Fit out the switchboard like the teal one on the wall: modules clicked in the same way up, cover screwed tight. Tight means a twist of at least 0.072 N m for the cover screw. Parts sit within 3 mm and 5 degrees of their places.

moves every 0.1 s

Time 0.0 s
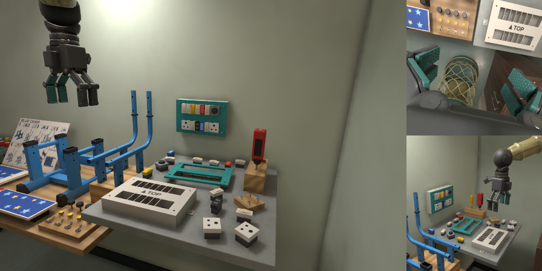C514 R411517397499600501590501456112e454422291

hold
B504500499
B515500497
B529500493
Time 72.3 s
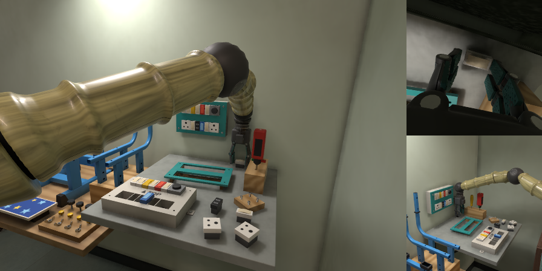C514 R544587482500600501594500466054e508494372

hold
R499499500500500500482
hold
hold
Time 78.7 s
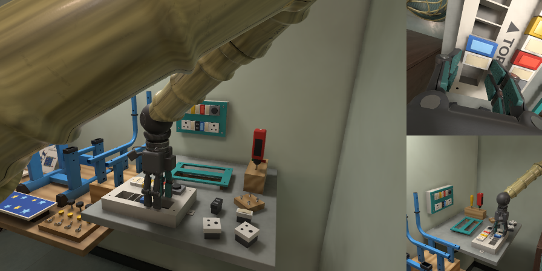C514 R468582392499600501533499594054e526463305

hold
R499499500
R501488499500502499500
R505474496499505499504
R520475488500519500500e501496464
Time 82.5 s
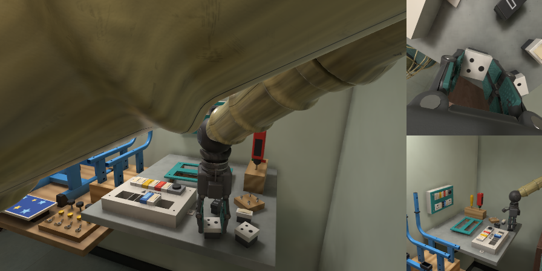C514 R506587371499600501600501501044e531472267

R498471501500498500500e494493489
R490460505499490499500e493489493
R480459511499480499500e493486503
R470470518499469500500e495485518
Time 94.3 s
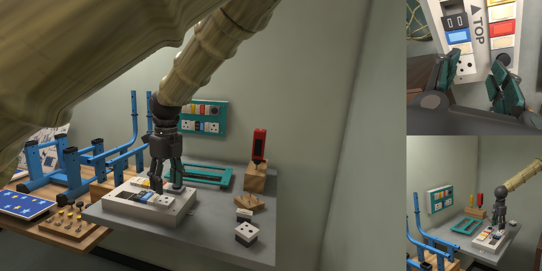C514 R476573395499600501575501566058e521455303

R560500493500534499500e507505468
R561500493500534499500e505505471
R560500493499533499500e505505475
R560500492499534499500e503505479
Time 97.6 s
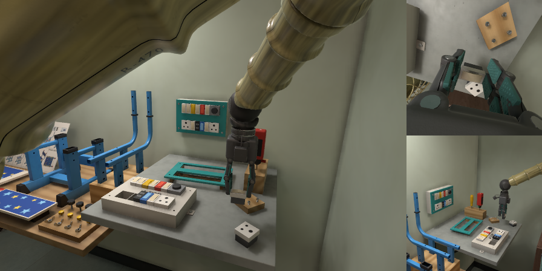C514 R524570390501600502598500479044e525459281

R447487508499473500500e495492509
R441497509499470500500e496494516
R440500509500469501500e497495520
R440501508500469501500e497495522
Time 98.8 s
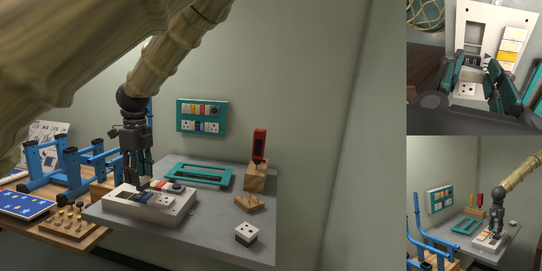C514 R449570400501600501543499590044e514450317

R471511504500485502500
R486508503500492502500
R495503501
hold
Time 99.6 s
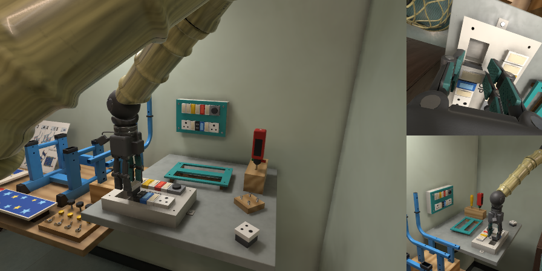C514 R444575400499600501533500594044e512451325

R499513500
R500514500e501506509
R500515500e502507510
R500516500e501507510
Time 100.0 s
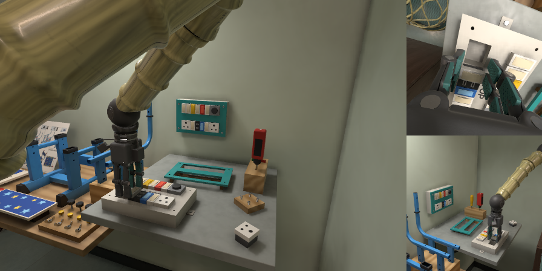C514 R444580400500600501533500594044e512453329

R499518500e501508511
R499516500e501507509
Re502508506
R500506500
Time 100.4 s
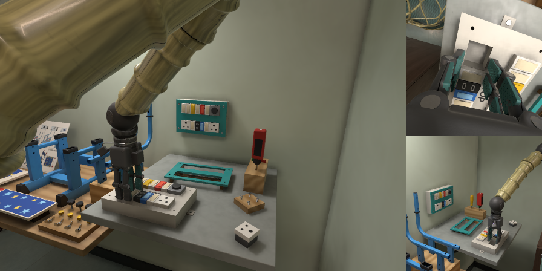C514 R444582400501600501533499594044e511453332

R500502500
R500501500500500501500
hold
R499501500
hold
R499501500500500501510
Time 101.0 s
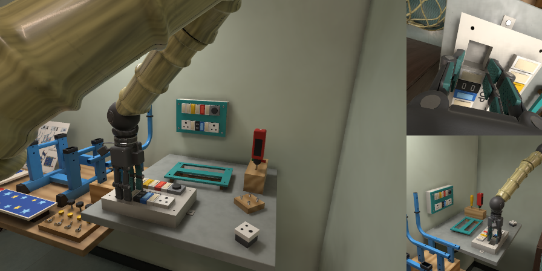C514 R444582400500600501533499594044e511453331

hold
hold
hold
R500497500
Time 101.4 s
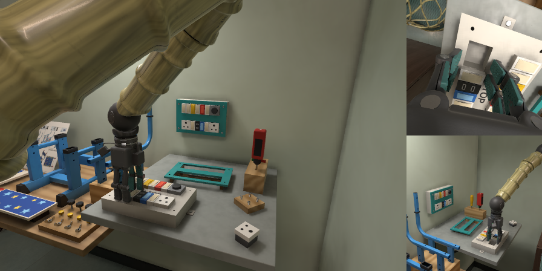C514 R444583400499600501533500594054e512454331

R503484499500502500500e502495487
R509472496500506500504e504491474
R528476488500520500500e509492458
R549488480500534500500e514497447
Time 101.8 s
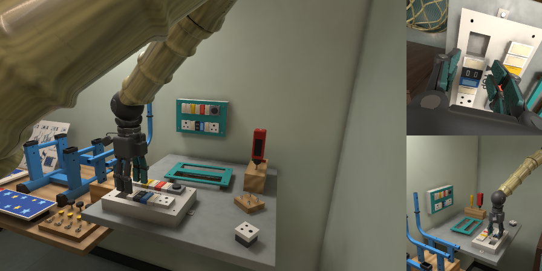C514 R449574398499600501546499589058e514451320

R560497476500541500500e515501443
R562499475499543499500e513503444
R561500475499543499500e509504447
R560500476499543499500e507504449
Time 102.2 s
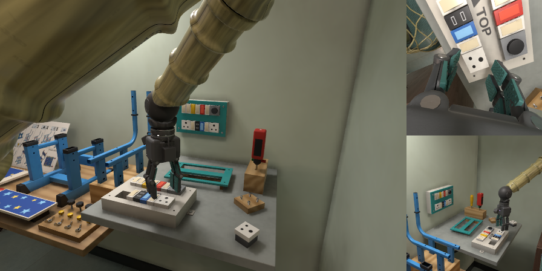C514 R475573388499600501589500546058e520452295

R562500476499544499500e505505452
R562500475499544499500e502505455
R562500475499544499500e500504458
R561500476500543499500e498503464
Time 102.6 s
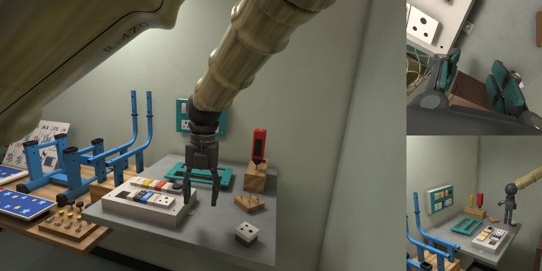C514 R498573379499600501600501491058e522456275

R560502476500542499500e496502470
R557505477499540499500e496501478
R546511482499532499500e499503489
R530514489499521498500e501502498
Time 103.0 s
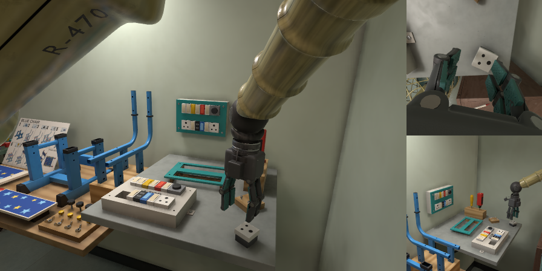C514 R525576369498600502574502433058e522458264

R514510495499511498500e500500502
R505503498e499498503
Re499498502
hold
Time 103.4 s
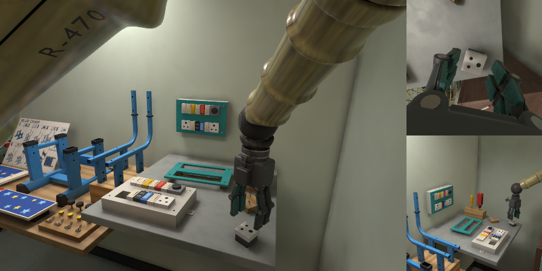C514 R529578367500600501568501426058e522458264

R500502500
R500508500
R500515500
R500519500
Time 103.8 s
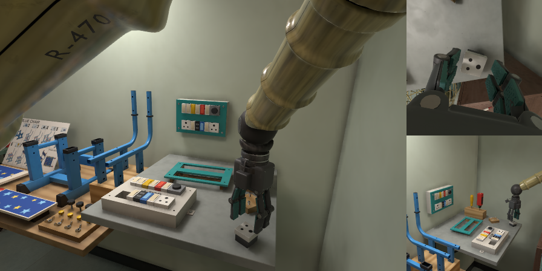C514 R529580367500600501568500426058e523459266

R500519500
R500512500
Re503504500
R499500500
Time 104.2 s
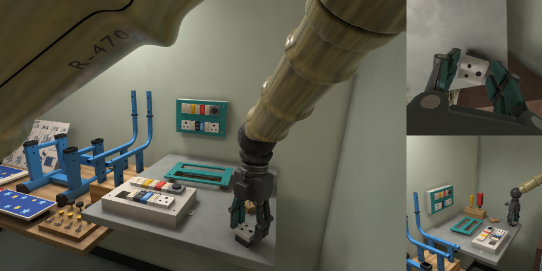C514 R529587367500600501568500426058e524460268

hold
hold
R500499501500500500478
hold
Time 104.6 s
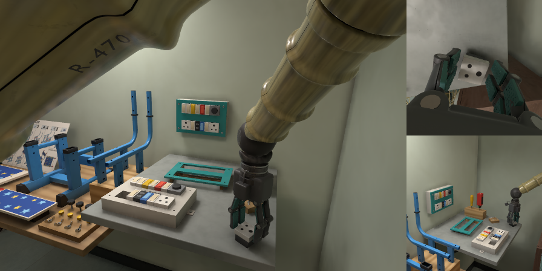C514 R529587367500600501568501426058e525460268

hold
R499500500
hold
hold
R499484500
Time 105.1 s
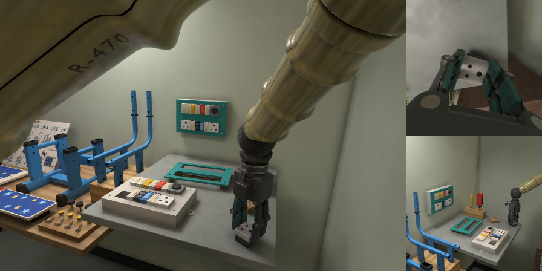C514 R529587367500600501568501426044e525460268

R496467501500498500500e490490486
R483456506500490500500e489488487
R468458512500480500500e491488495
R454472519499470500500e496490510
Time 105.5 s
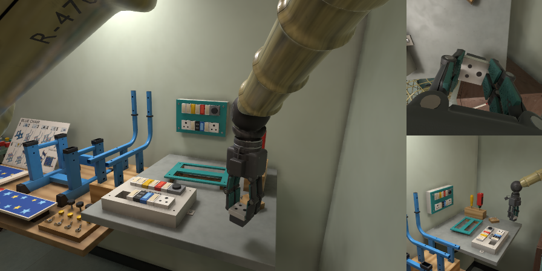C514 R523571370500600502578501437044e520455263

R444490523499464500500e501495524
R439499525500461501500e502496532
R439501524500460501500e502496536
R438500524500460501500e501496540
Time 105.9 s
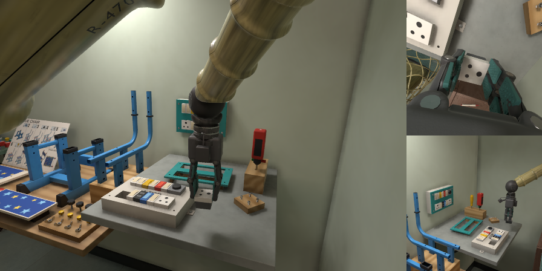C514 R498568379501600500599499488044e520452277

R439501524500461501500e498495543
R438501525500460501500e496495546
R438501525500460501500e495496549
R438501524500460502500e493497551
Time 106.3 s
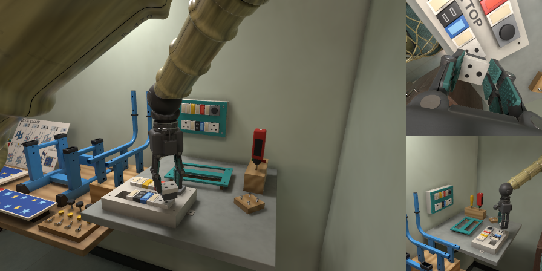C514 R472568389501600500589499545044e517449297

R439501524501461502500e490498552
R440502524501461501500e488500554
R443504523500463501500e487502554
R454508518500470501500e489505546
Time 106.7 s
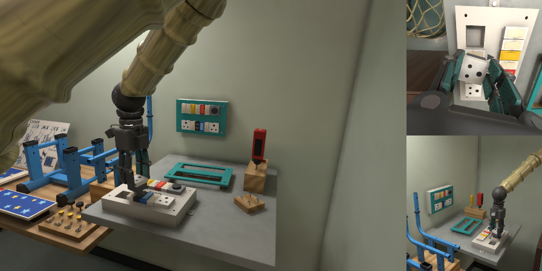C514 R446569399501600500551499586044e511448321

R468511513500479502500
R484508506500489502500
R495503503
hold
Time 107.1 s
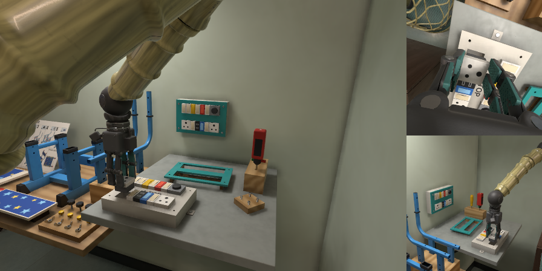C514 R438572403499600500533500594044e509450330

R499500500
hold
hold
R499505500
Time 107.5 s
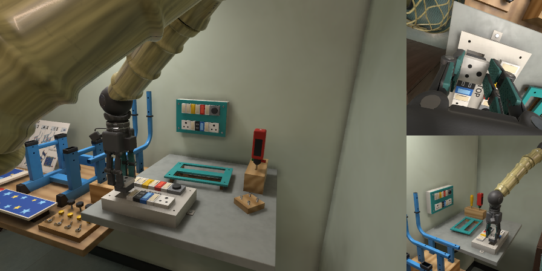C514 R438572403499600500533500594044e509450330

R499510500
R499512500
R499513500
R499514500
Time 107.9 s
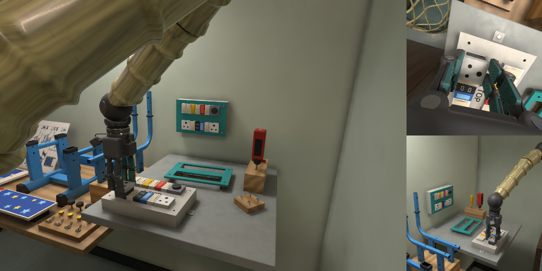C514 R437577403499600500533500594044e509451334

R500515500e500506509
R500516500e501507509
R500516500501500500500e500506509
R500512500e500505507
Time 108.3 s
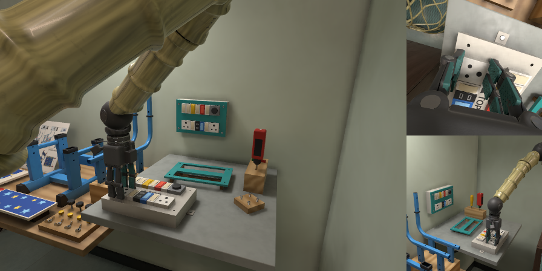C514 R437582402499600500533500594044e509453337

hold
R500508500
R500503500
R500502500
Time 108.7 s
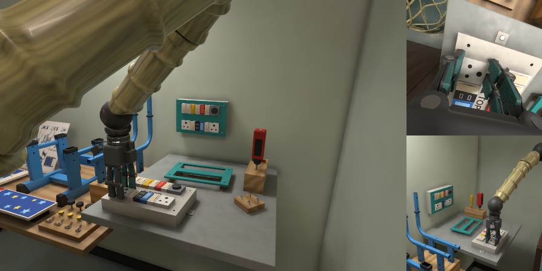C514 R437582402499600501533500594044e509453336

hold
hold
R500500500
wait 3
R500500500500500500510
hold
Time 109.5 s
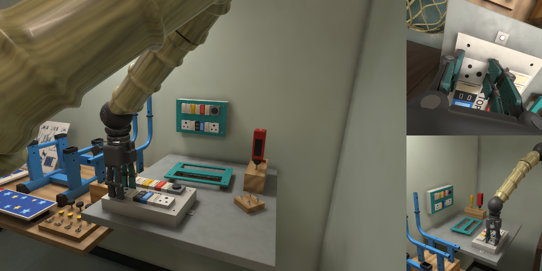C514 R438582402499600501533500594049e509453336

hold
hold
R500495501
R501482502
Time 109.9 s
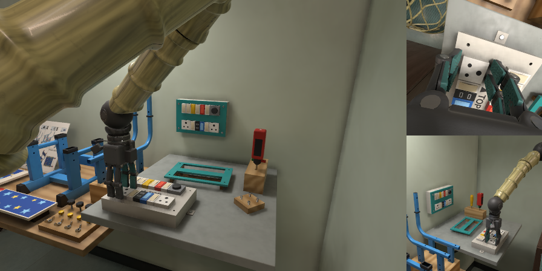C514 R438582403499600501533500594054e509452336

R509475508500500500491
R525480520500499500500e511505485
R540490531e516515490
R548497536500499500500e516518495
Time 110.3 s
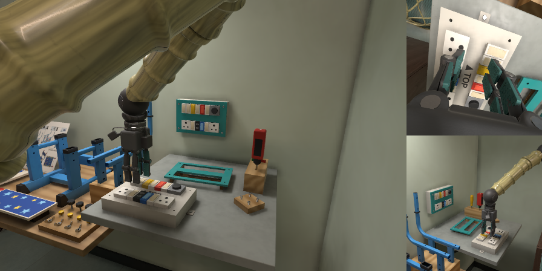C514 R450573413499600501532500595045e513454330

R548500536500498499500e513517500
R547500536500498499500e511516503
R547500537e509517506
R548500538501498499500e508516507
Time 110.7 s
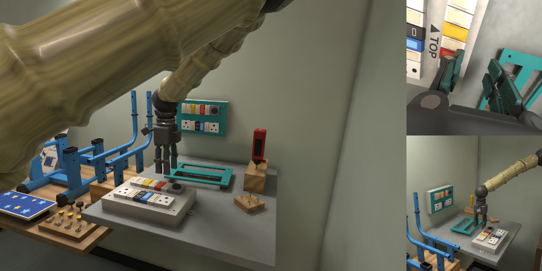C514 R471573428499600500530500595045e518461330

R548501537501498499500e506516510
R548500537e505516512
R547501537501499499500e503516514
R546503536500498499500e502518517
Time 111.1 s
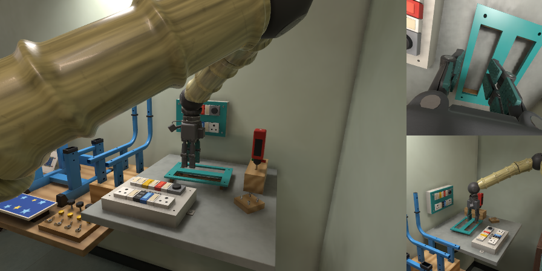C514 R492573444499600501528500596045e520469335

R542506533
R530511524501499499500
R517513515
R507508506
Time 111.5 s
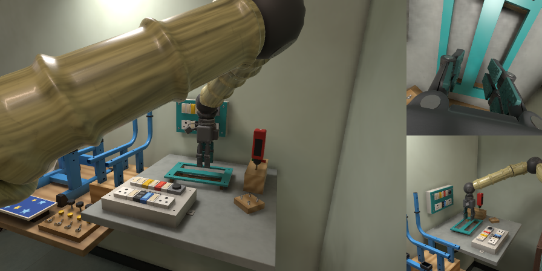C514 R503578453500600500526500596045e521476342

R501502502
hold
R499499500
R499502500
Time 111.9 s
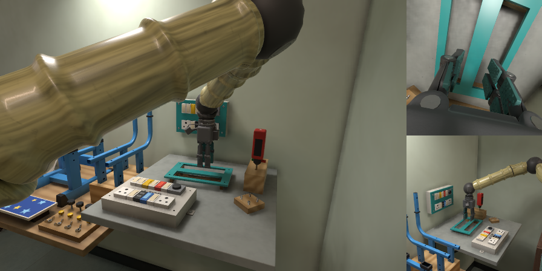C514 R503578453500600501526499596045e521476342

R499510500500499500500
R499517500
R500520501e503511505
R499517501
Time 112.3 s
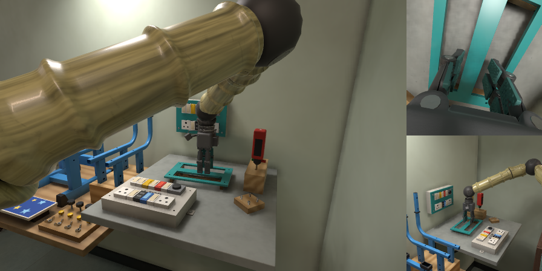C514 R503584453500600501525499597045e521478344

R499510500
R499503500
hold
R500500500500500500478
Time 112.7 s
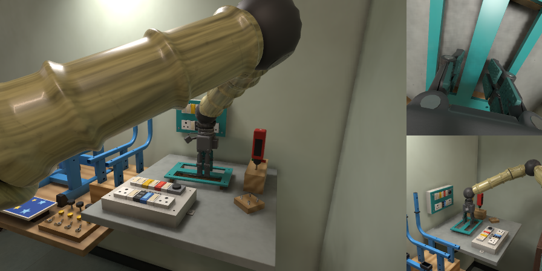C514 R503587454500600501525499597045e521480345

hold
hold
hold
hold
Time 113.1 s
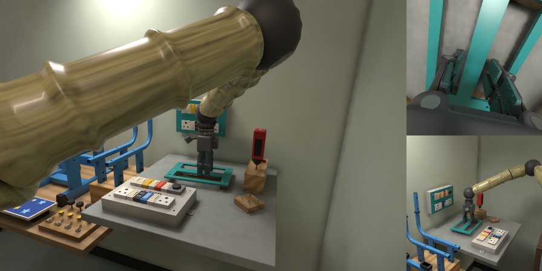C514 R503587453500600501526499597043e522480345

hold
hold
hold
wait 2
R498483498
